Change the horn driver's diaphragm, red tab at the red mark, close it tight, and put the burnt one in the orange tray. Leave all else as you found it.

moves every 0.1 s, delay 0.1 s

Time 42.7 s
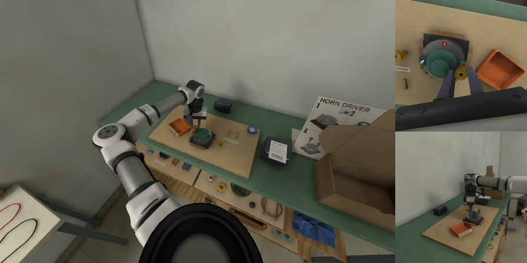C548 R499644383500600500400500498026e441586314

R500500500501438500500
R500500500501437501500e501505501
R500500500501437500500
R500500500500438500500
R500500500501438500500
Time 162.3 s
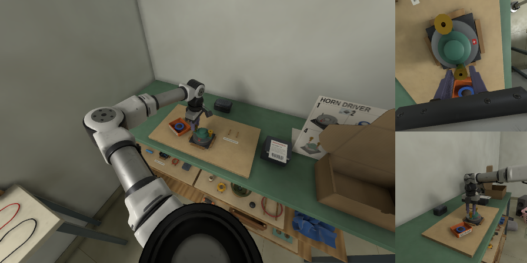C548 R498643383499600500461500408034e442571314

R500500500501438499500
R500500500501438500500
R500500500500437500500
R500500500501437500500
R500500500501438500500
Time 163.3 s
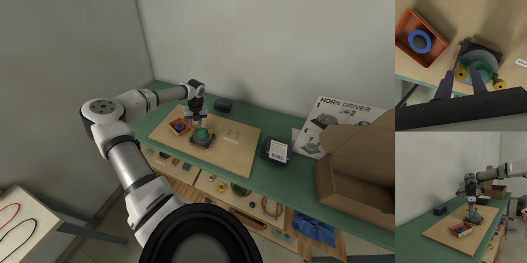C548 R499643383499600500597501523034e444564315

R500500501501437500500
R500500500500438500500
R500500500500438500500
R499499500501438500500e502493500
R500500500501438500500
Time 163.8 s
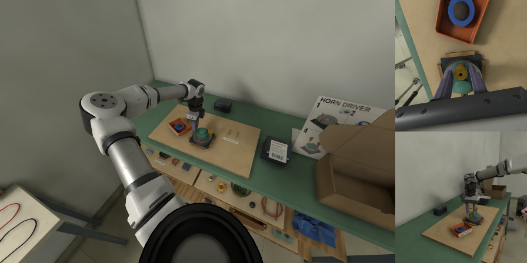C548 R499643383500600500522500597034e445560315

R500500500501442499487
R500500500500462500500
R500500500500484500500
hold
hold
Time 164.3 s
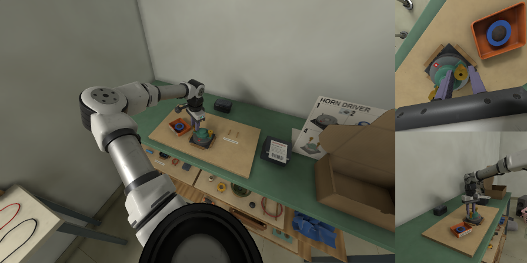C548 R499644383500600500447500585026e446557315

hold
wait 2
R500500501500525500500
R500500500500550500500
R500500500500562500500
R500500500499562500500
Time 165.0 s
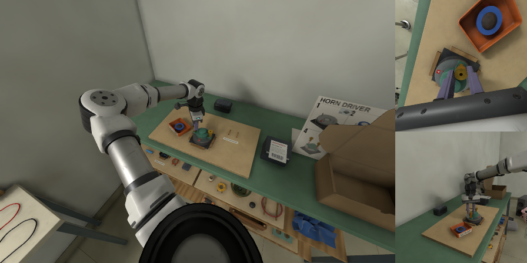C548 R499644383500600500488500599026e446558315

R500500500499562500500
R500500500499563500500
R500500500499563501500
R500500500499562501500
R500500500499562500500
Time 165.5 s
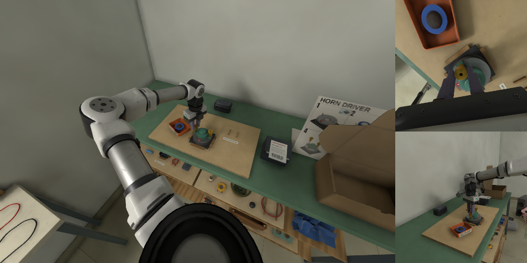C548 R499644383500600500584500555026e444563315

R500500500499563500500
R500500500499563500500
R500501500500562500500
R500501500500562500500
R500501500499562500500
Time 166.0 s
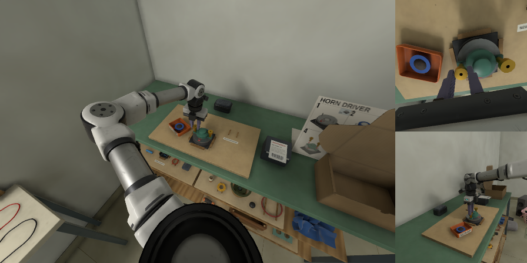C548 R499644383500600500587500450026e443567315

R500501500499563500500
R500501500499563500500
R500501500499563500500
R500501500499562500500
R500501500499562500500
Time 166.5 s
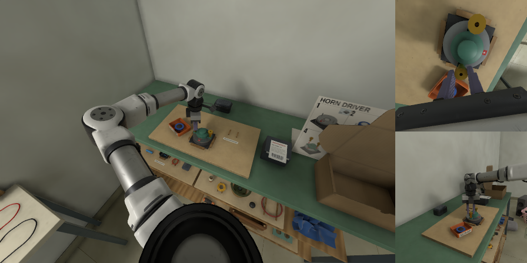C548 R499644383500600500493500400026e442570314

R500501500499562501500
R500501500499563501500
R500501500499563501500
R500501500499562500500
R500501500499562500500
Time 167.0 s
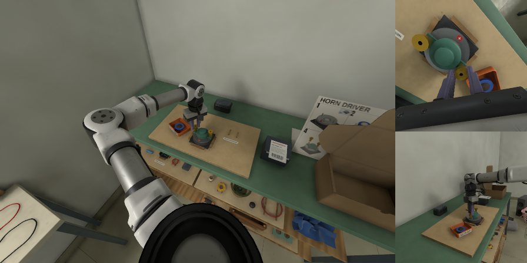C548 R499644383500600500412500452026e442572314

R500501500499562500500
R500501500499559501510
R500501500500538501508
R500501500500515500500
hold
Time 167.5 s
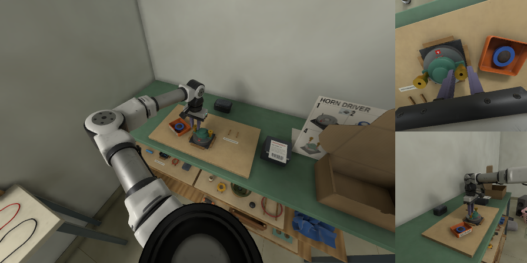C548 R499644383500600500412500547026e441573314

hold
hold
R500499500500496500500
R500499500500476500500e499502499
R500500500500453500500
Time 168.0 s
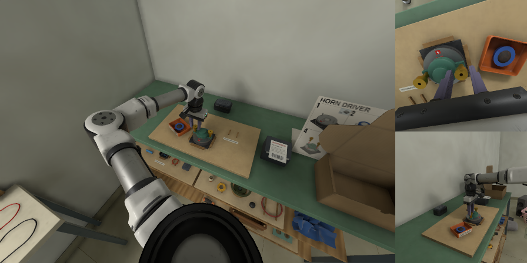C548 R499644383500600500410500543034e441573314

R499500500500440500500
R500500500501438500500
R500500500501438500500
R500500500501438500500
R500500500500437500500
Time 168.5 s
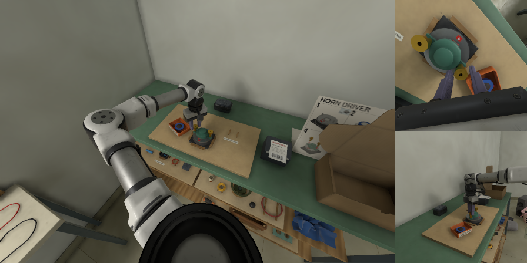C548 R498644383500600500418500443034e441572314

R500500500500437500500
R500500500501438500500
R500500500501438500500
R500500500501438500500
R500500500501438499500
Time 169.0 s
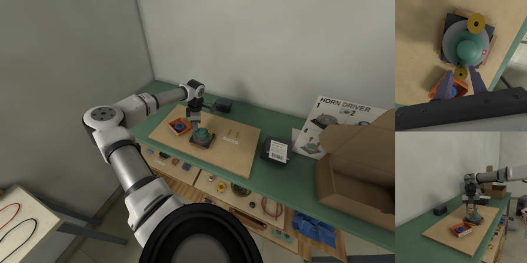C548 R498644383499600500503500400034e442570315

R500500500501438499500
R500499500501437500500
R500499500500437500500
R501500500500438500500
R500500501501438500500
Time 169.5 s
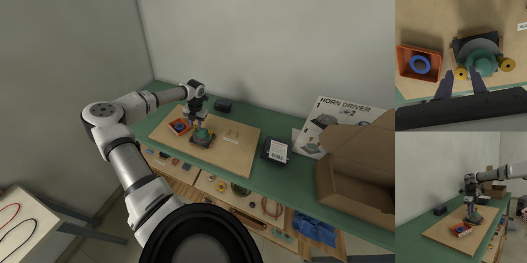C548 R498644383500600500595500469034e443567315

R500500501501438500500
R500500500501438500500
R500500500501438500500e501496500
R500499500501438500500
R500500500500437500500
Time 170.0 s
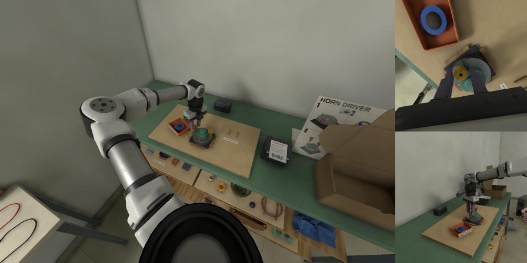C548 R499644383500600500571500571034e444563315

R500500500500437500500
R500500500501438499500
R500500500501438500500
R500500500501442500481
R500500500500462500500
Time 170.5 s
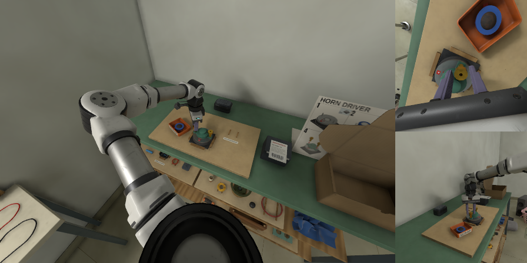C548 R499644383500600500468500595034e445559315

R500500500500485500500
R500500500
hold
hold
R500500500500521500500
R500500500500542500500
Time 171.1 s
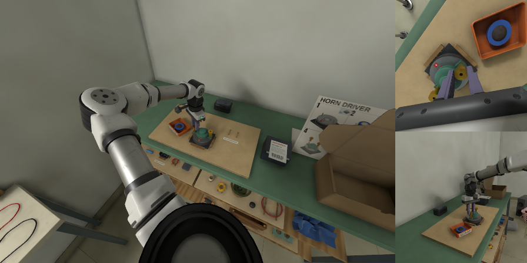C548 R499644383500600500449500586026e446557315

R500500500500553500500
R500500500499554500500
R500500500499554500500
R500500500499554500500
R500500500499554500500
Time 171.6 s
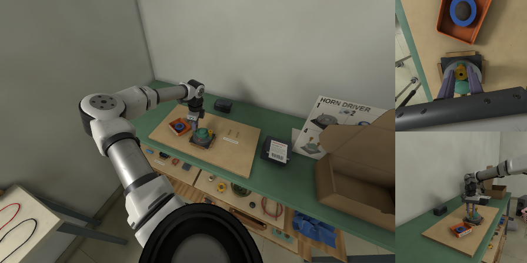C548 R499644383500600500539500592026e444561315

R500500500499554501500
R500500500499554501500
R500500500499552501500
R500500500499540500500
R500500500500526500500
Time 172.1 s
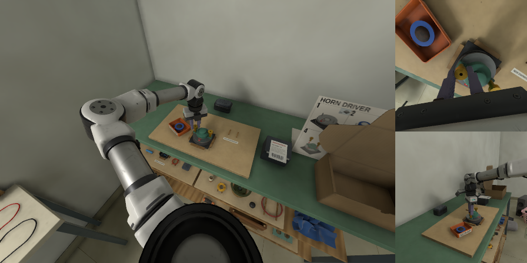C548 R499644383500600500597500523026e443565315

R500500500500519500500
R500500500500517500500
R500501500500517500500
R500501500500517500500
R500501500500517500500
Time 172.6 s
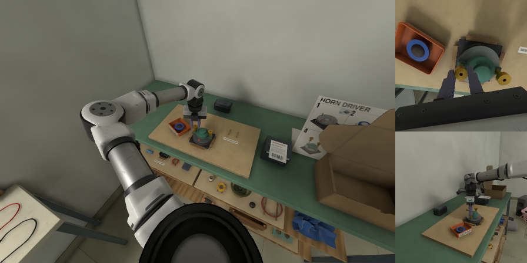C548 R499644383500600500599500489026e443566315

R500501500500517500500
R500501500500517501500
R500501500500517501500
R500501500500517500500
R500501500500517500500
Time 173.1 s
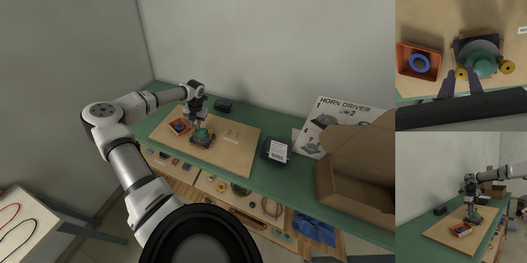C548 R499644383500600500592500460026e443567314

R500501500499517500500
R500501500499517501500
R500501500500518500500
R500501500500517500500
R500501500500513500500
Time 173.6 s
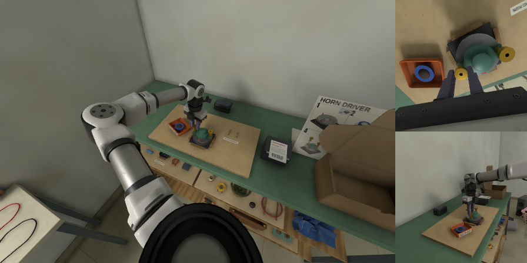C548 R499644383500600500576500435026e443568315

R500501500500509500500
R500501500500508500500
R500500500500498500500
hold
hold
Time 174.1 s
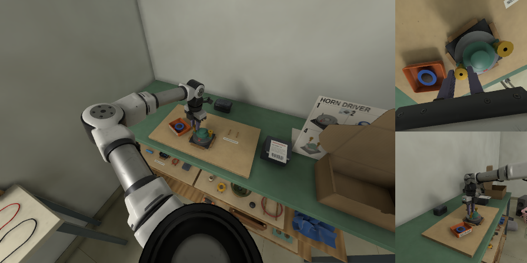C548 R499644383500600500569500428026e442568314

hold
hold
R500500500500499500517
hold
hold
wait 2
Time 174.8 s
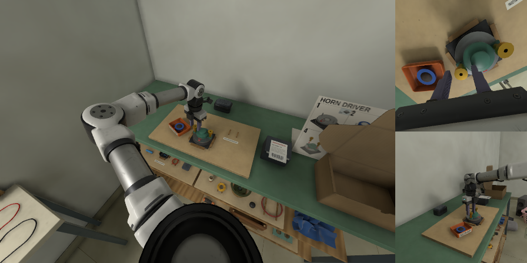C548 R499644383500600500571500430043e442568314

hold
R500494500
R500484500
R501475497504495501518
R503471494509486503500
R505471489516476505500
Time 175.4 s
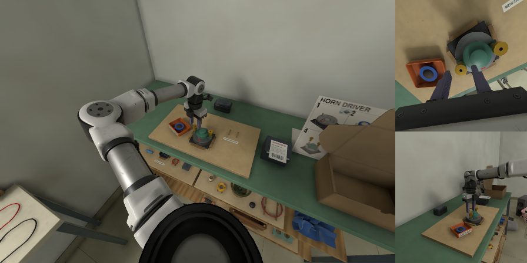C548 R499638383500600502573501432043e442565313

R507473485523469504500
R508475482527466502500e489478480
R508474481529465499500e489490484
R508474482531465495500e490504490
R508473482533466492500e494508496
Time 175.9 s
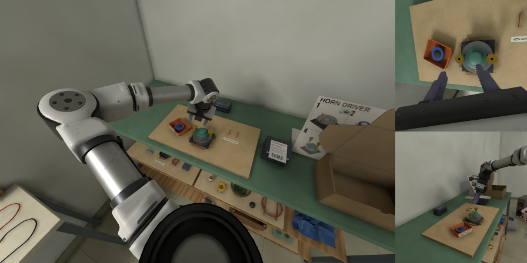C548 R502624375485592536596522483061e437552304

R508475482531470490500e499506501
R508477484529475490500e503501505
R506484488521483492500
R503492494510492496500
hold
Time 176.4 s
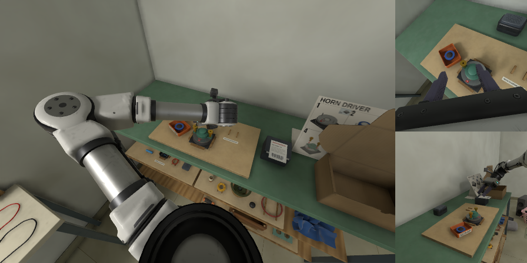C548 R506613367473570567594504534061e436554304

hold
R499501500500500500500
hold
hold
hold
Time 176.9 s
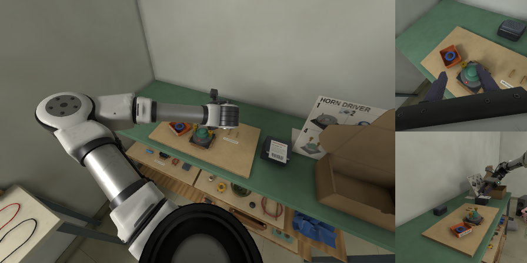C548 R506612366472567569592500538061e437554304

hold
hold
hold
hold
hold
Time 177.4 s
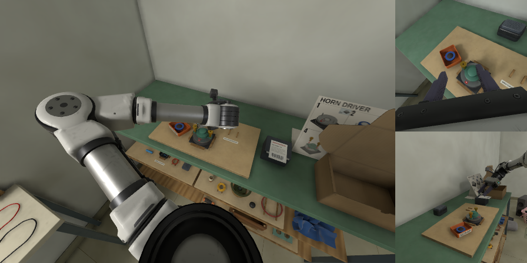C548 R506612366472567569592500538061e436554304

hold
hold
hold
hold
hold
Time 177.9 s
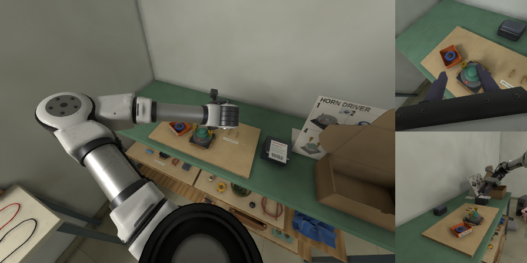C548 R506612366472567569592500538061e436554304

done
